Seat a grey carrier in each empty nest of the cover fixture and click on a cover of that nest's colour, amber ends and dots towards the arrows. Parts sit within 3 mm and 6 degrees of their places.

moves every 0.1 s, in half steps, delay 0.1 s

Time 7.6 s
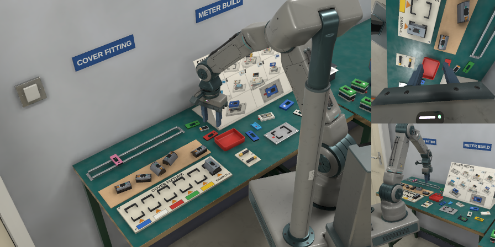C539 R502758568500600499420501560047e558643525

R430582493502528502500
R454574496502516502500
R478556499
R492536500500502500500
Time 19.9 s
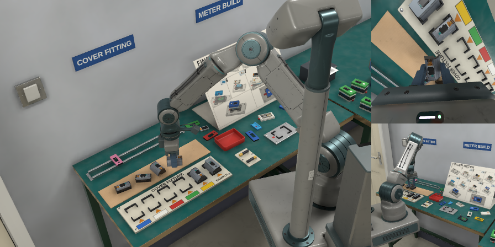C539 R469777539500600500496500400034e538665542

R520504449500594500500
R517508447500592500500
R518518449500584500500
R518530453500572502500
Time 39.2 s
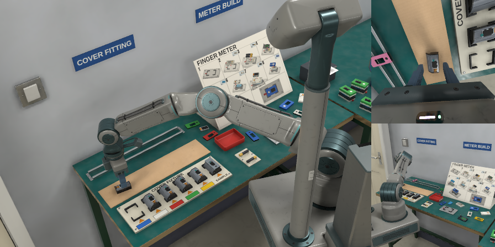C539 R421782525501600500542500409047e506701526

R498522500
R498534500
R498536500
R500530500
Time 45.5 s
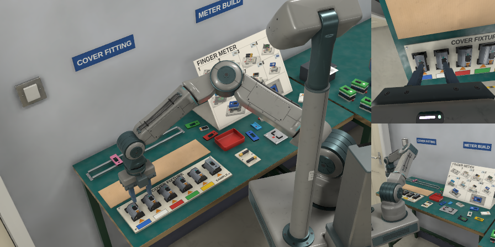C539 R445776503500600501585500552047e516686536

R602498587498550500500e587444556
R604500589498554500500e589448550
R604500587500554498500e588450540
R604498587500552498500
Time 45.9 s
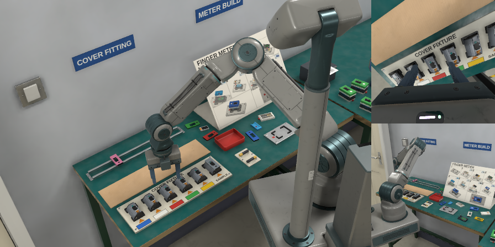C539 R465775520499600500598501520074e534674547

R602500587500552498500
R604500589500552500500
R604500587500552500500
R604500589500552500500
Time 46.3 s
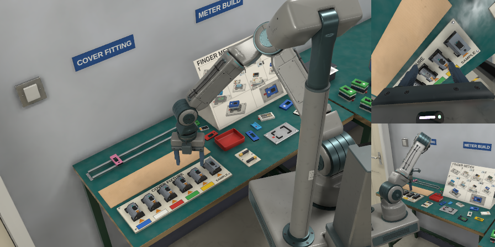C539 R486775537500600500599500484074e552664551

R602500589500554500500
R604500589500554498500
R604498587500552498500
R604498587500552500500e576482500
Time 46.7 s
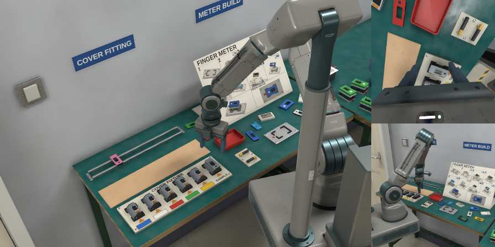C539 R506775555500600500586500449074e568656552

R604500587500552500500
R604500589500552500500
R602504587500548498500
R602508585500544500500
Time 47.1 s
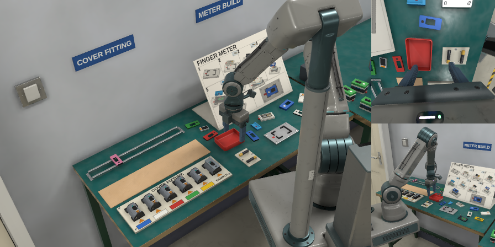C539 R527775572500600500563500422074e583653551

R590522576500532500500
R569542557502520500500
R540550534
R517544515
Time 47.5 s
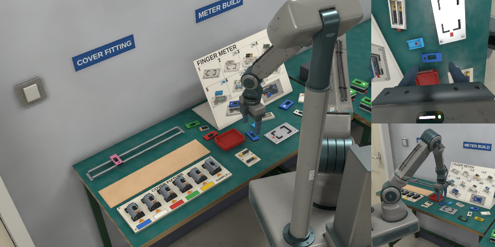C539 R543781585500600500545500411074e592655554

R504526504
hold
hold
R500500500
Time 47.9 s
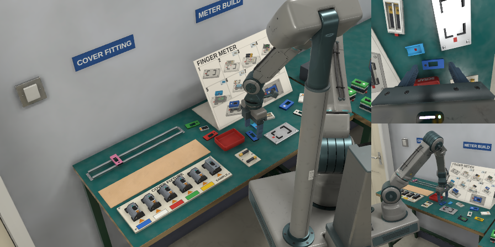C539 R544785586500600500546500411074e592658557

hold
R500502500
R496514498
R494528498500498500500
R494532498
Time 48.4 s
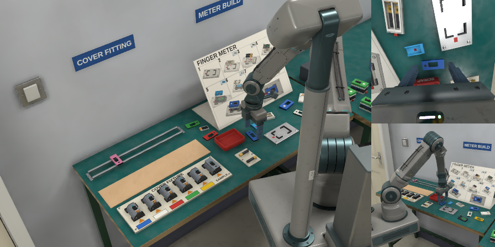C539 R544787586500600500546500411074e591659558

R498526500
R500514500
hold
hold
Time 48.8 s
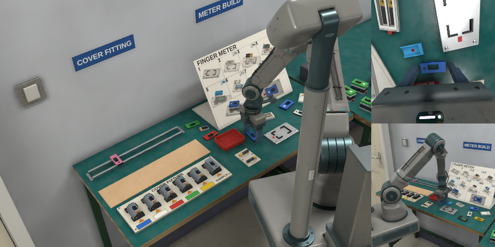C539 R543791586500600500547500411074e589662561

R502500500500500500460
R502500500500500500460
R500500500500500500460
R500500500500500500490
R500500500500500500490
R500500500500500500490
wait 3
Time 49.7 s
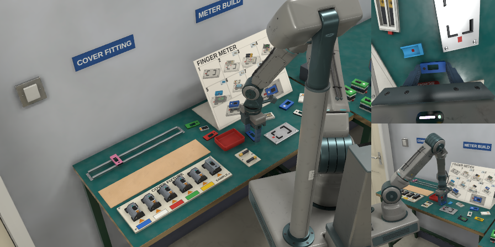C539 R543791586500600500547500411059e589662561

hold
R500486500
R498468498
R490440490500502500500
R475424479500508500500
R448428456500526500500
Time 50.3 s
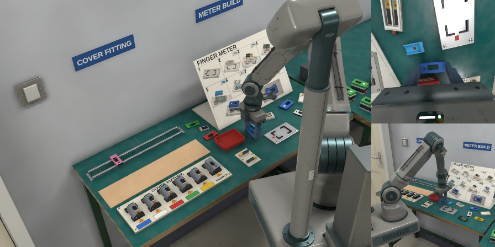C539 R542786586500600500546500411059e590658557

R421450434498546500500e450464456
R404476419498568500500e426476462
R400492415498582500500
R402498415500588502500
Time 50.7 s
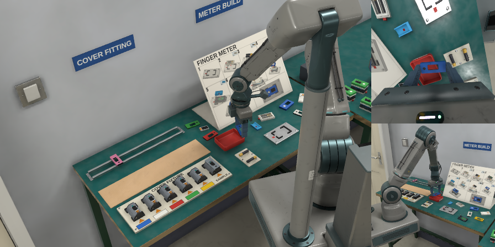C539 R529775574500600500519500402059e582651548

R400500417500590502500
R400500417500590502500
R400500417500590502500
R400498415500590502500
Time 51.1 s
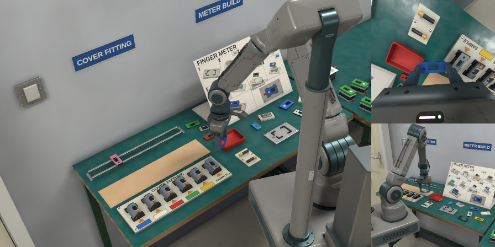C539 R510775558500600500459500409059e563649539

R402498415498590502500
R402500415498590502500
R402500417498590500500
R402500415500590500500
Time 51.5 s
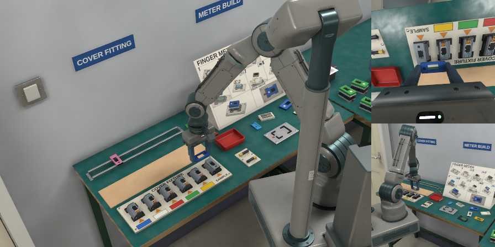C539 R490775541500600500414500450059e547650529

R402498415500590502500
R402500415500590502500
R402498417500590502500e437530441
R402500417498590502500e437536439
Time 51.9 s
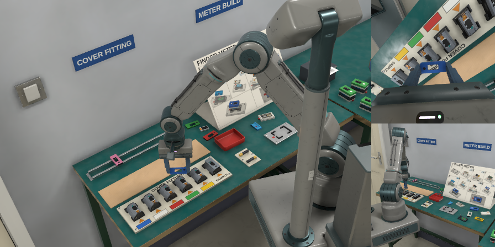C539 R470775524500600500400500509059e533654516

R402500415498588502500e439540435
R400500413500582502500e438546429
R400502413500574500500
R412514424500552500500
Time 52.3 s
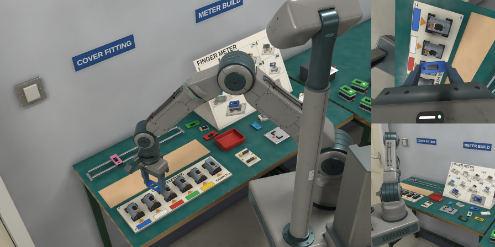C539 R451775508500600500423500564059e520662503

R431526439500530502500
R458532464
R481526485
R496516498
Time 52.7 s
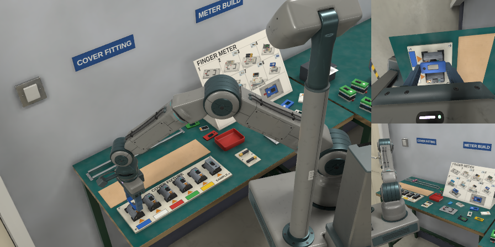C539 R436779495500600500442500582059e511673494

hold
R502500500
hold
hold
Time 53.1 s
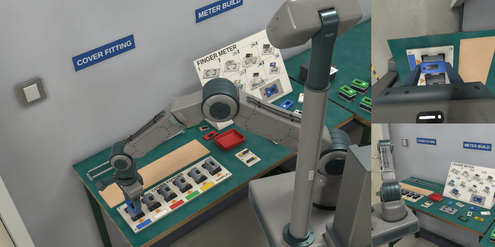C539 R436781494500600500442500581059e510675493

hold
R502506502
R502512504
R502518504
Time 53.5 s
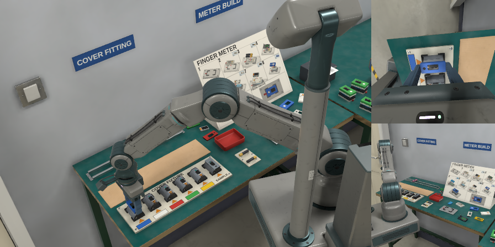C539 R436782495500600500442500581059e510674494

R502518504
R502520502
R502520500
R500520500
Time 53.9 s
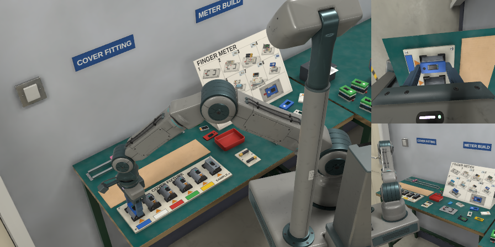C539 R436785495500600500442500581059e509676494

R500526500
R500526500
hold
R500516500
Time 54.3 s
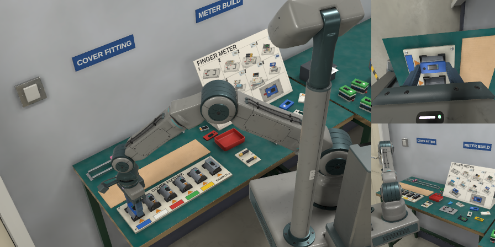C539 R436785495500600500442500581059e508677494

R500508500
R500500500
R500492500
R500490500
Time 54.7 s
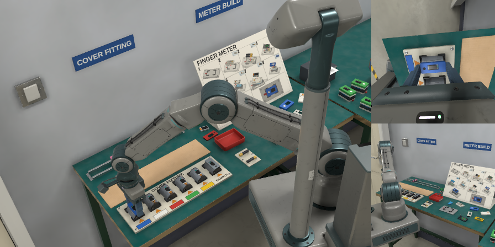C539 R436785495500600500442500581059e509676494

hold
hold
hold
R500504500
R500510500
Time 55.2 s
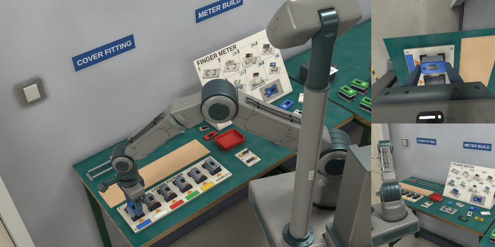C539 R436784495500600500442500581059e509676494

hold
R500504500500498500515
hold
R502502498500500500500
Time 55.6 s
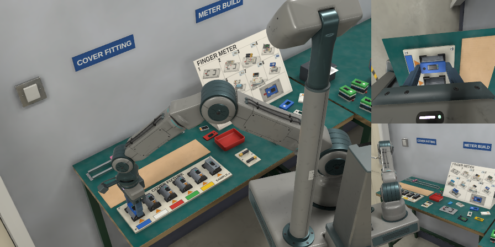C539 R436785495500600500442500581059e509676494

R502500500
R500496500
R500486502
R504474504
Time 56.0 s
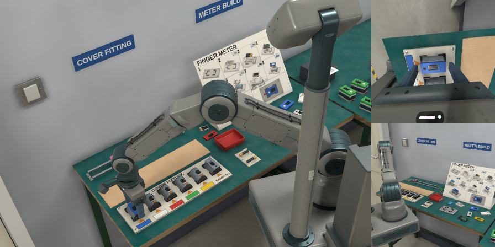C539 R436785495500600500442500581074e509676494

R521458515
R544450532
R573460555500498500500
R594478572
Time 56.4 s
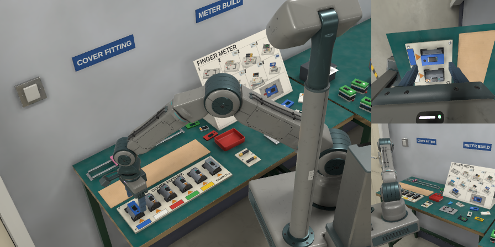C539 R440778498500600500442500581074e513670495

R606492581500496498500
R608498583500494498500
R610500583500494500500e560454549
R608500583500494500500
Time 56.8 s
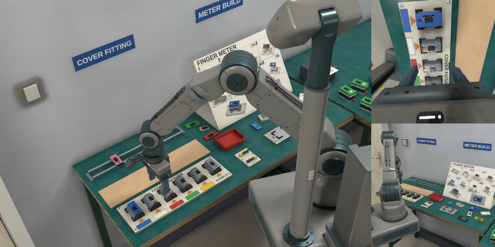C539 R459775513500600500439500580074e524658503

R608500585500494500500
R608500583500492498500
R610500583500494498500
R608500583500494498500
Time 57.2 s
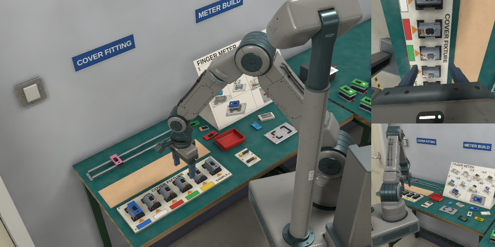C539 R481775529499600500436500577074e537650512

R608500583500494500500
R608500583502492500500
R610500583502492498500
R610500583500494498500
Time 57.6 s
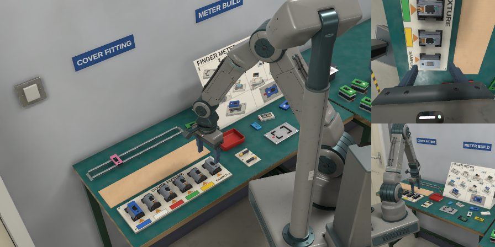C539 R503775546499600500432500574074e548645519

R610500583500494498500
R610500585500494500500
R610500583500494500500
R608500583500494500500e560500543
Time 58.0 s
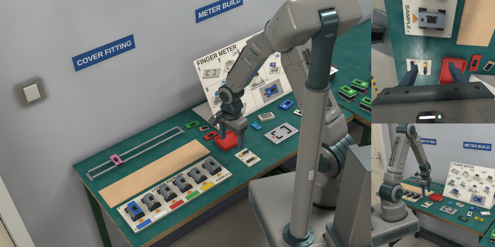C539 R524775562500600500429500570074e559643527

R610500583502492498500e558502541
R610500583502492498500
R610500581500494498500
R610500581500494500500
